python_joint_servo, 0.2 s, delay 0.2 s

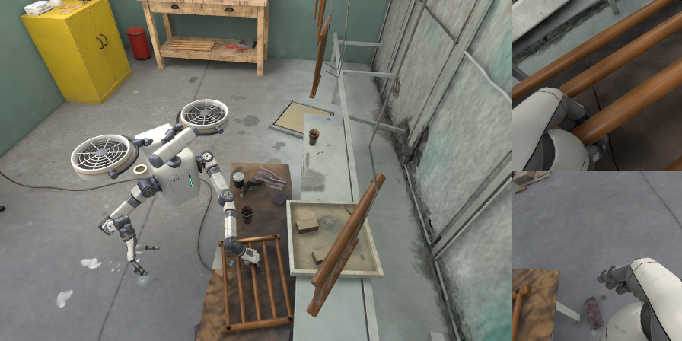R joints 2 63 34 127 -115 88 -80, 429 -329 546, 55 58 -60, 53 -80 -28, 96, tips 15 -12 123, 21 106 124, 4 106 125, -13 107 122, -28 104 102. L joints 73 -3 -79 30 30 -74 95, 644 96 304, 12 -4 -99, -63 -78 -5, 0, tips 16 -50 119, 21 -57 125, 3 -31 104, -6 -22 91, -21 -39 100. Torso joints 15. Camera 1215 -308 1768, -56 42 -71, 59 80 0
right.servo_j([0.040, 1.099, 0.586, 2.214, -2.011, 1.543, -1.397])
right.gripper.move(0.096)
right.move_thumb(0.015, -0.012, 0.123)
right.move_index(0.021, 0.106, 0.124)
right.move_middle(0.004, 0.106, 0.125)
right.move_ring(-0.013, 0.107, 0.122)
right.move_little(-0.028, 0.104, 0.102)
left.servo_j([1.268, -0.045, -1.378, 0.528, 0.530, -1.284, 1.666])
left.gripper.move(0.000)
left.move_thumb(0.016, -0.050, 0.119)
left.move_index(0.021, -0.057, 0.125)
left.move_middle(0.003, -0.031, 0.104)
left.move_ring(-0.006, -0.022, 0.091)
left.move_little(-0.021, -0.039, 0.100)
torso.move(0.015)

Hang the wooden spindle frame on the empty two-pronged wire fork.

left.servo_j([1.290, -0.041, -1.350, 0.511, 0.585, -1.390, 1.549])
left.gripper.move(0.001)
left.move_thumb(0.018, -0.070, 0.108)
left.move_index(0.020, -0.044, 0.119)
left.move_middle(0.002, -0.025, 0.098)
left.move_ring(-0.005, -0.020, 0.088)
left.move_little(-0.020, -0.039, 0.100)
